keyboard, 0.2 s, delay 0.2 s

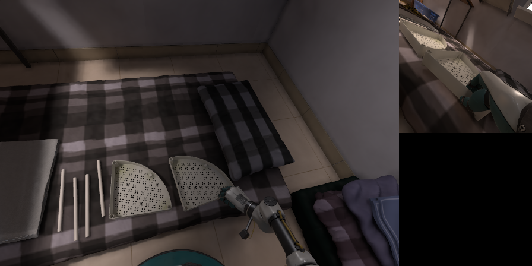R 223 855 170, -31 93 19, -59 -35 73, 0, tips 16 42 124, 19 55 126, 3 50 124, -12 46 121, -28 50 110. Base. Head -16 31. Camera 1019, 12 85 51, 99 -14 0

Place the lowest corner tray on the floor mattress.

> f3 s1
